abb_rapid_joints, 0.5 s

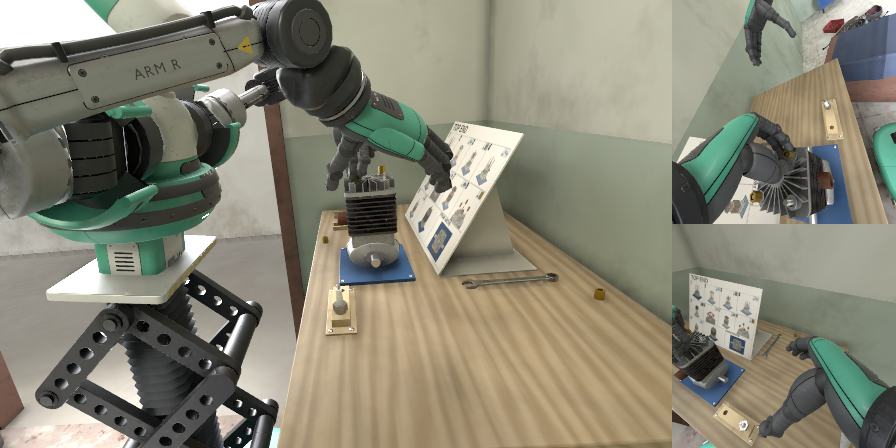R joints 88 92 -65 128 108 -53 39, 420 -205 251, -8 57 -82, 99 15 1, 96, tips 15 -17 120, 21 111 121, 4 111 122, -13 112 119, -28 109 99. L joints 131 58 -109 127 109 -51 1, 389 67 211, 1 1 -100, -42 91 1, 5, tips 16 -36 124, 24 -57 125, 6 -54 124, -10 -42 56, -22 -41 51. Torso joints 249. Base. Camera 374 -680 347, -4 95 -30, 100 1 -9
T_ROB_R: MoveAbsJ [88.0,92.2,-65.3,128.3,108.0,-53.3,39.1], vmax, fine, tool0;
T_ROB_R: g_MoveTo 96.0;
T_ROB_R: Set_thumb [15.3,-17.3,120.2];
T_ROB_R: Set_index [20.9,110.9,121.2];
T_ROB_R: Set_middle [3.9,111.4,122.4];
T_ROB_R: Set_ring [-13.1,111.6,118.8];
T_ROB_R: Set_little [-27.8,109.2,98.7];
T_ROB_L: MoveAbsJ [130.7,57.8,-109.0,127.2,108.9,-51.3,1.1], vmax, fine, tool0;
T_ROB_L: g_MoveTo 4.6;
T_ROB_L: Set_thumb [15.9,-36.0,123.7];
T_ROB_L: Set_index [23.8,-57.2,124.5];
T_ROB_L: Set_middle [6.1,-53.9,123.9];
T_ROB_L: Set_ring [-9.7,-41.7,56.2];
T_ROB_L: Set_little [-21.7,-41.2,51.1];
Set_torso [249.2];
Set_base [0.0,0.0,0.0];

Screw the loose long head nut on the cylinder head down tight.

T_ROB_R: MoveAbsJ [88.1,92.4,-65.3,128.3,108.3,-53.4,38.8], vmax, fine, tool0;
T_ROB_R: Set_thumb [15.2,-17.5,119.9];
T_ROB_R: Set_index [21.1,111.5,120.7];
T_ROB_R: Set_middle [4.2,110.8,123.1];
T_ROB_R: Set_little [-28.0,109.6,99.3];
T_ROB_L: MoveAbsJ [114.3,43.9,-96.4,102.8,137.9,-79.2,-70.2], vmax, fine, tool0;
T_ROB_L: g_MoveTo 0.0;
T_ROB_L: Set_thumb [14.0,-49.1,118.7];
T_ROB_L: Set_index [22.8,-53.1,122.5];
T_ROB_L: Set_middle [5.8,-52.4,123.4];
T_ROB_L: Set_ring [-10.7,-43.0,55.6];
T_ROB_L: Set_little [-21.1,-40.7,51.6];
Set_torso [248.3];
Set_base [-0.2,0.0,0.0];
